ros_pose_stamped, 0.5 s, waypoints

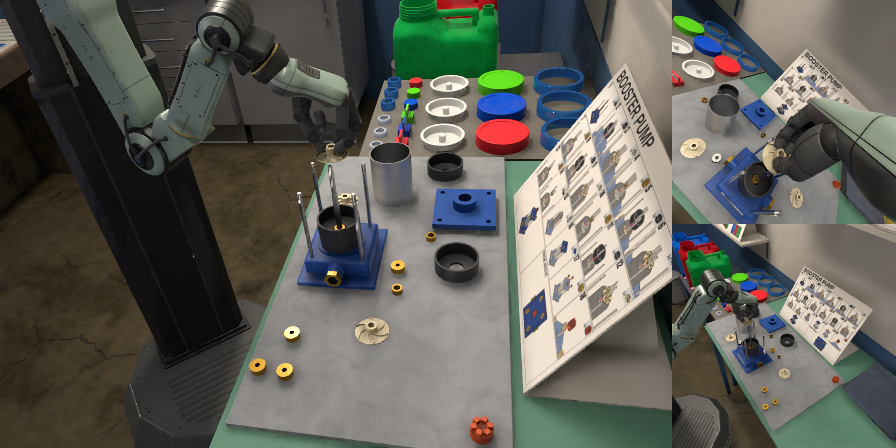R 400 297 1062, 0 0 -100, 45 89 0, 13, tips 19 40 149, 31 72 150, 8 72 150, -13 50 73. Base. Camera 1186 -53 1548, -73 31 -61, 48 87 -13
pose: {position: {x: 0.3996, y: 0.2973, z: 1.0623}, orientation: {x: -0.233, y: -0.972, z: -0.002, w: 0.002}}
gripper: {position: 0.0126}
thumb: {thumb_x: 0.0190, thumb_y: 0.0403, thumb_z: 0.1486}
index: {index_x: 0.0307, index_y: 0.0720, index_z: 0.1497}
middle: {middle_x: 0.0084, middle_y: 0.0721, middle_z: 0.1499}
ring: {ring_x: -0.0134, ring_y: 0.0498, ring_z: 0.0732}
base: {forward: 0.0000, left: 0.0000, turn_left: 0.000}

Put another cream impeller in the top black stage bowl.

pose: {position: {x: 0.4174, y: 0.2822, z: 1.0624}, orientation: {x: -0.202, y: -0.979, z: -0.001, w: 0.000}}
gripper: {position: 0.0000}
thumb: {thumb_x: 0.0192, thumb_y: 0.0441, thumb_z: 0.1477}
index: {index_x: 0.0302, index_y: 0.0703, index_z: 0.1490}
middle: {middle_x: 0.0083, middle_y: 0.0694, middle_z: 0.1490}
ring: {ring_x: -0.0134, ring_y: 0.0498, ring_z: 0.0730}
base: {forward: 0.0001, left: 0.0000, turn_left: 0.000}
